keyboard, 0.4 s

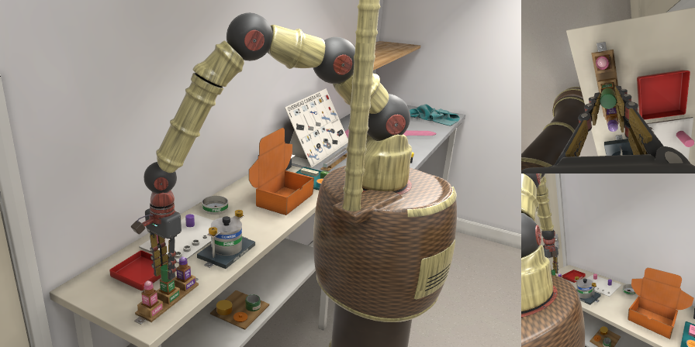R -250 811 1188, -1 100 0, -78 0 63, 29. Base. Camera 913, 1 40 92, 100 -1 0

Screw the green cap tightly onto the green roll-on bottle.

> e12 x29
